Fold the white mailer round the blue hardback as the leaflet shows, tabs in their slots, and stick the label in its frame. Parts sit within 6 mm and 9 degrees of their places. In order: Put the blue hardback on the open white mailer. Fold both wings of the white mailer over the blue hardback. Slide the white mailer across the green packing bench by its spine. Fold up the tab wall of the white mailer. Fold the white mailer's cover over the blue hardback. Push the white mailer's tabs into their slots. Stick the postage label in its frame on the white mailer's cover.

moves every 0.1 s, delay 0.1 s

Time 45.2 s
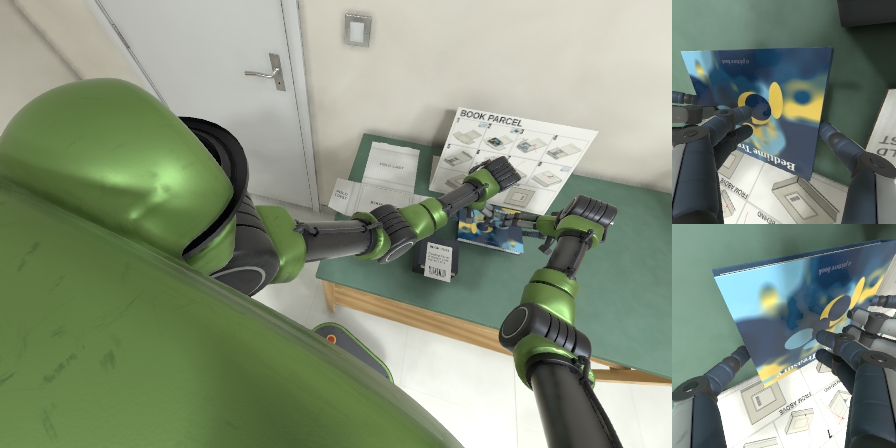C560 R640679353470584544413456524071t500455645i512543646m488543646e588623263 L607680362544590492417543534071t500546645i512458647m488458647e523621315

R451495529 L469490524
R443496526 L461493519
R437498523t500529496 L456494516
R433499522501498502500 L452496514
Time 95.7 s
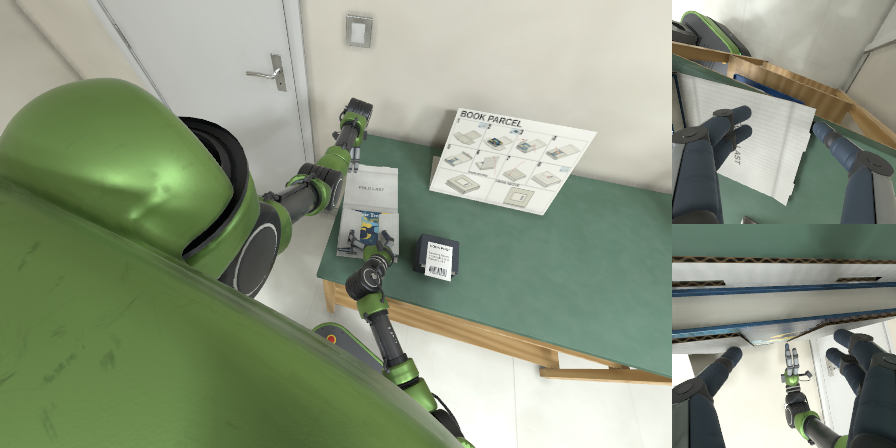C560 R524688350486549586401493488097t500444645i512561645m488555647e543653220 L512689431496596473503527596065t500540645i512458647m488458647e486622349

L497512505502500500500t500484498i500511499m500511499
L499512504502500500500t500495500i500505500m500505500
L500511504i500505500m500503500
L500511503t500503501i500503500m500502500
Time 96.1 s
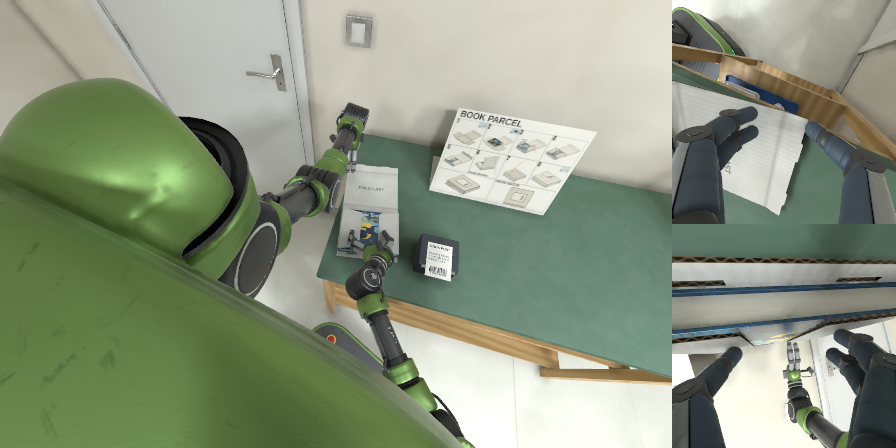C560 R524688350486549586401493488097t500444645i512561645m488555647e543653220 L511692433497597476503524597049t500531645i512464647m488465646e485622349

L500510504m500502500
L500509503
L501506502
L501504500
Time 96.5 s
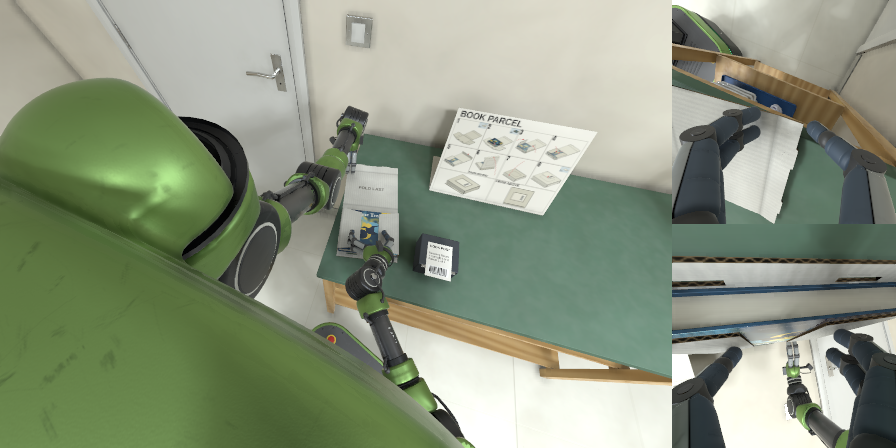C560 R524688350486549586401493488097t500444645i512561645m488555647e543653220 L510696434497597477502523597051t500534646i512467647m488467646e485620350

L501503499
L500503499
hold
hold
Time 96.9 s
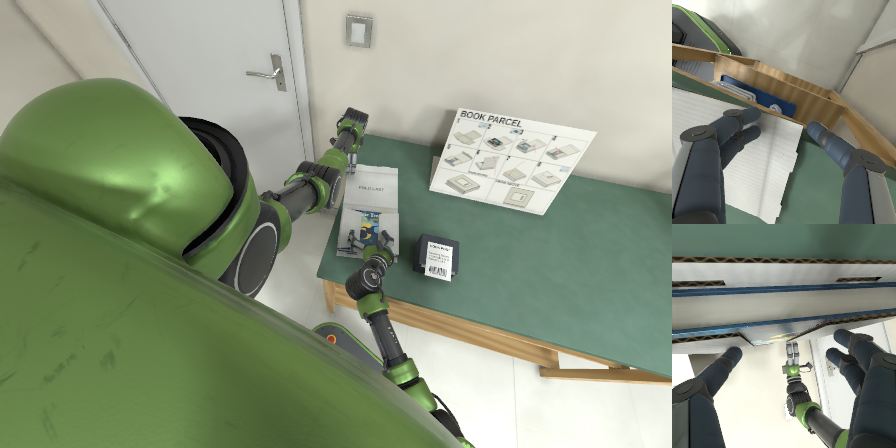C560 R524688350486549586401493488097t500444645i512561645m488555647e543653220 L511697434497597477502523597050t500534646i512467647m488467646e485621350

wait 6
L501501501
hold
hold
hold
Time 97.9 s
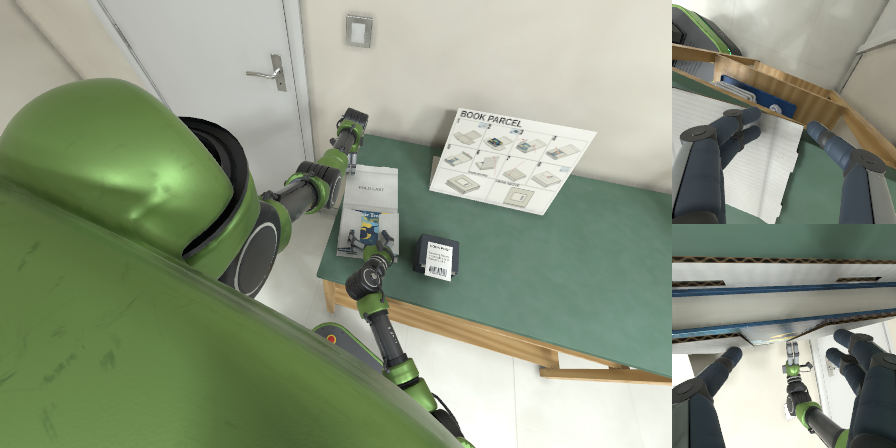C560 R524688350486549586401493488097t500444645i512561645m488555647e543653220 L511697434497597477502523597050t500534646i512467647m488467646e485620350

hold
hold
hold
hold
hold
hold
hold
Lm500501500
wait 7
L500501498
L500502495501500500500
L500502492502500500500
L500501492504500499500
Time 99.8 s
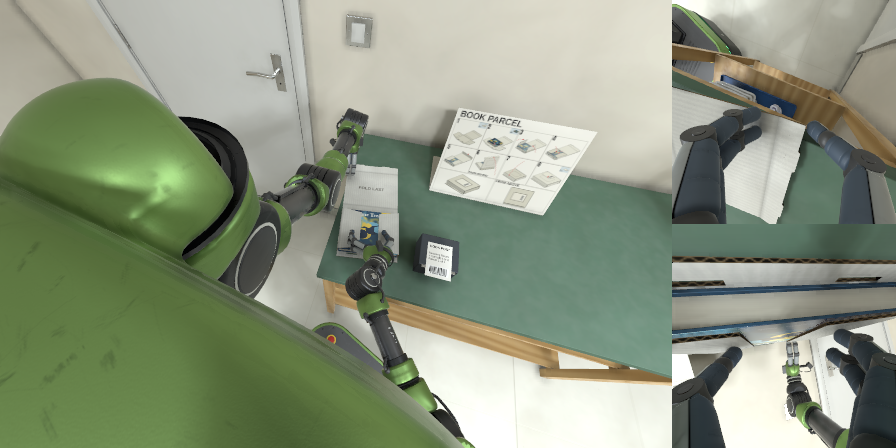C560 R524688350486549586401493488097t500444645i512561645m488555647e543653220 L511697433497597477502523597049t500534646i512467647m488469646e485622349

L500501492507500499500m500498501
L500501492509500499500
L499500492511500499500m500497501
L499500492511500499500t500497499m500495501
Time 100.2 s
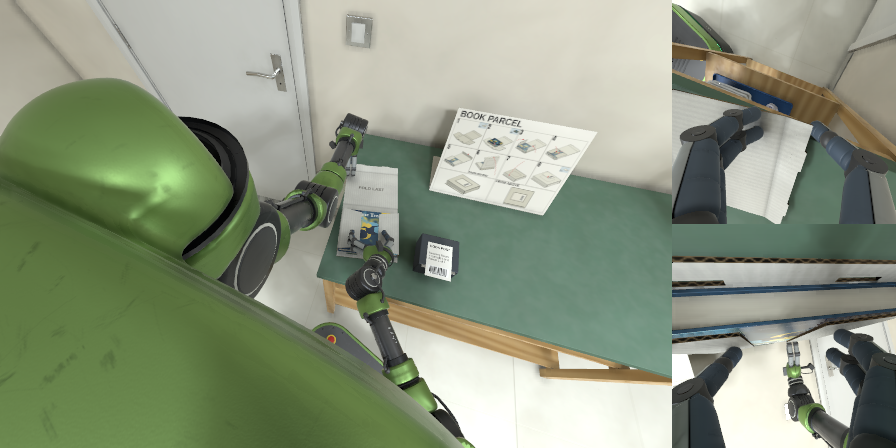C560 R524688350486549586401493488097t500444645i512561645m488555647e544653220 L511696431498599486503514599052t500537646i512467647m488470646e483629342

L499500492512500499500t500495499
L499500492511500499500t500495499i500501500m500501501
L500500491511500499500t500490498i500504500m500505500
L500500491510500499500t500483497i500508499m500509499
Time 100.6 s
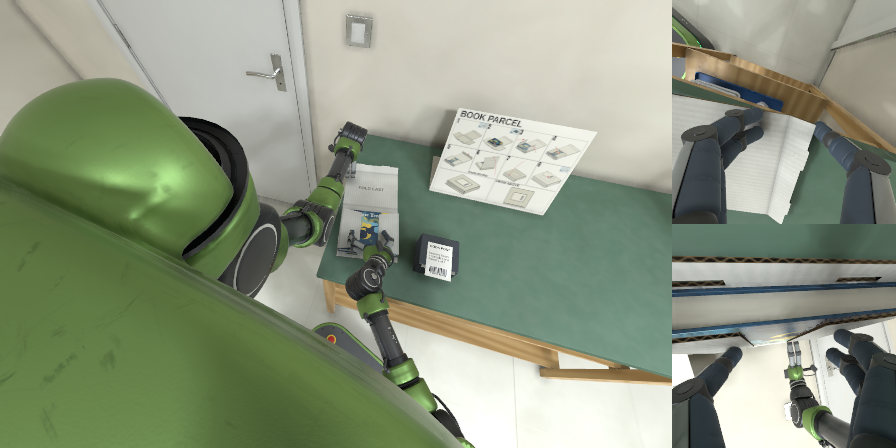C560 R524688350486549586401493488097t500444645i512561645m488555647e543653220 L510695429500600499503501600053t500541646i512470646m488471646e481637332

Lt500476495i500511498m500512497
L500503495504500499500
L500504495t500479496i500505499m500504499
L500504494500500500500t500485498i500498501m500497501
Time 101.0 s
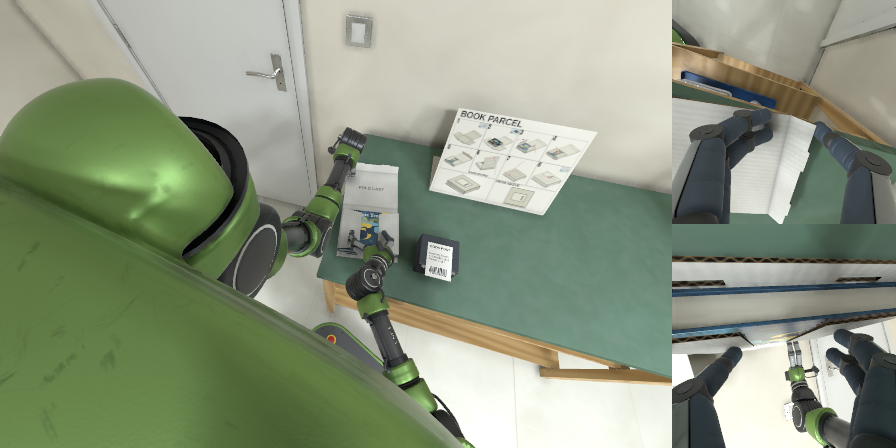C560 R524688350486550586401493488097t500444645i512561645m488555647e544653219 L510694429501600507503493600041t500539645i512479644m488482643e479640327

Lt500489499i500495502m500494502
Lt500491499i500493502m500493502
Lt500492499i500492502m500493502
Lt500493500i500491502m500493502
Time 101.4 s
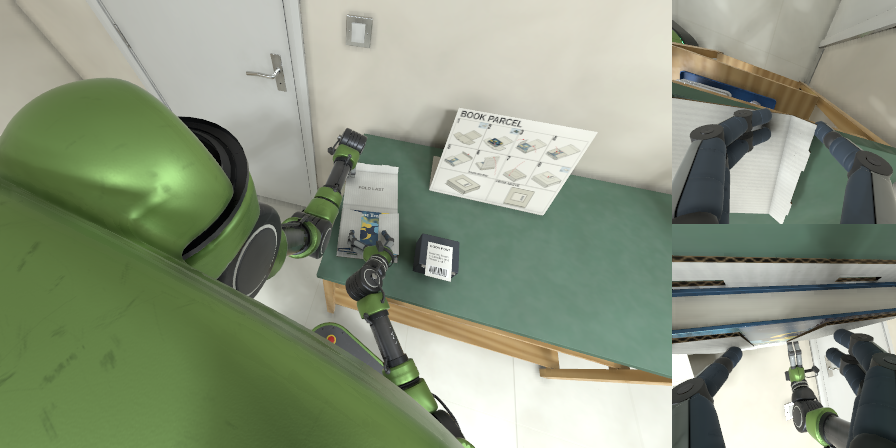C560 R524688350486550586401493488097t500444645i512561645m488555647e544653219 L510694428501600508503492600046t500541646i512478644m488479645e479641326

Lt500493500
Lt500491499i500494501m500495501
Lt500486498i500498501m500498500
Lt500484498i500503500
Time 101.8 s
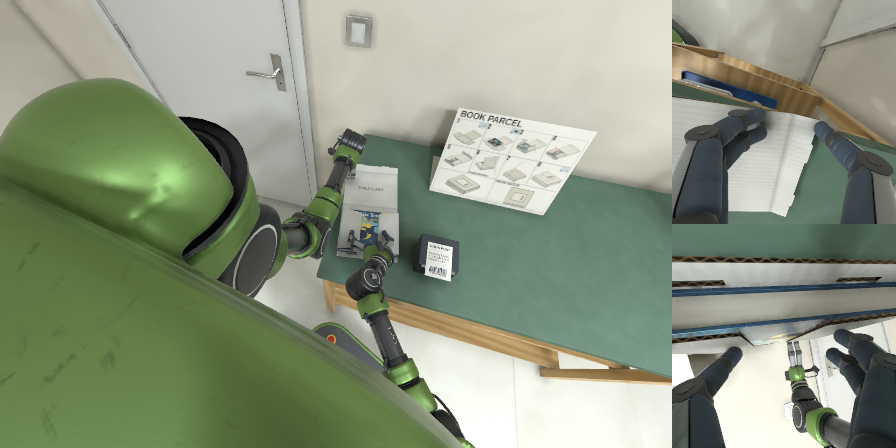C560 R524688350486549586401493488097t500444645i512561645m488555647e544653220 L510695428501600507503493600049t500539646i512472646m488474646e479641326

Lt500486498i500505499m500505499
Lt500487498i500504499
Lt500496500i500493501m500492501
hold
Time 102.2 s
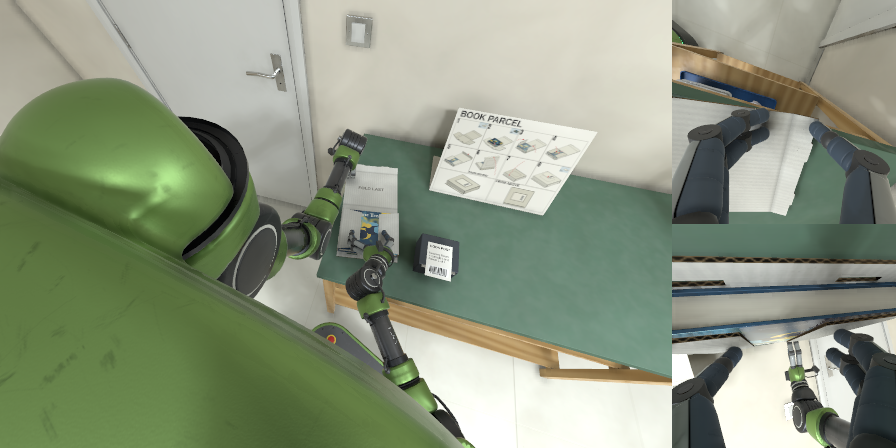C560 R524688350486549586401493488097t500444645i512561645m488555647e544653220 L510695428501600508503492600043t500537645i512476645m488477645e479641326

Lt500496500
Lt500494500i500494501
Lm500497501
Lt500492499i500495501m500497501
Li500495501
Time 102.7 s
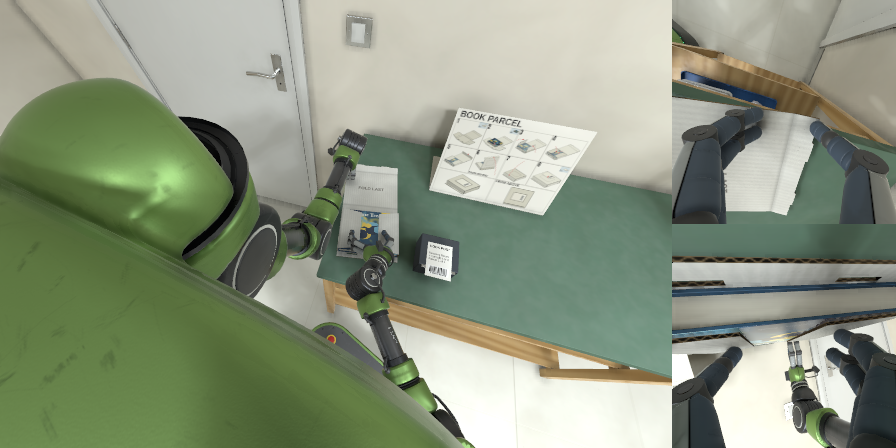C560 R524688350486549586401493488097t500444645i512561645m488555647e544653220 L510694428501600508503492600052t500538646i512469646m488468646e479641326

Lt500491499i500495501
hold
Lt500491498m500497500
Lt500490498
Li500495500
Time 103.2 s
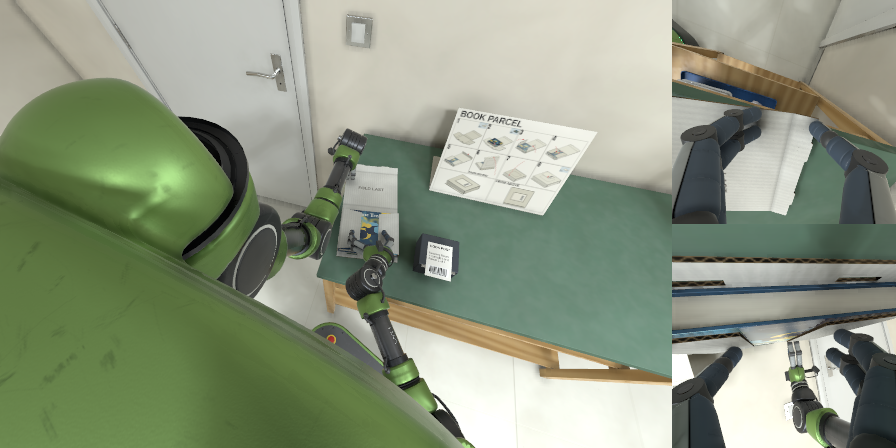C560 R524688350486549586401493488097t500444645i512561645m488555647e544653220 L510694428501600508503492600053t500537646i512468647m488467647e479641326

L500504500t500490498
L501503505497500501500t500489498
L501502511494500501500i500497501m500500501
L502501515492500501500m500502501
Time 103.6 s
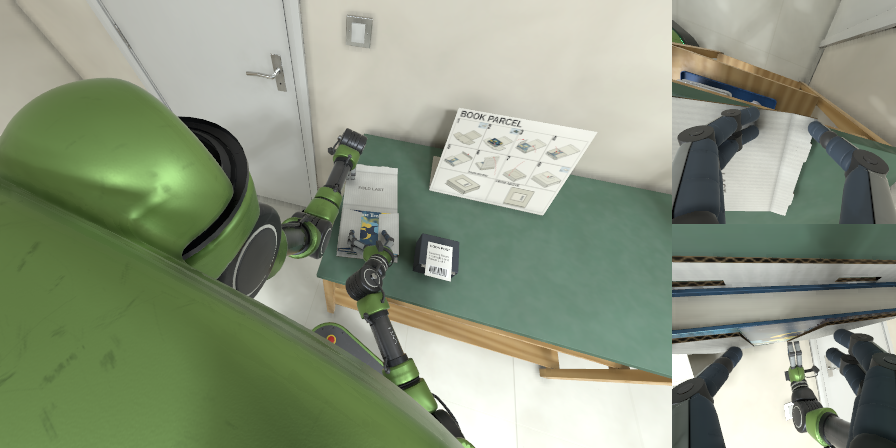C560 R524688350486549586401493488097t500444645i512561645m488555647e544653220 L510694429501600507503493600053t500535645i512465646m488464646e479640327

L502501516491500501500i500501501m500502500
L501502513491500501500i500503500
L501503509490500501500t500501501i500504500
L500505506489500502500t500506501i500503499
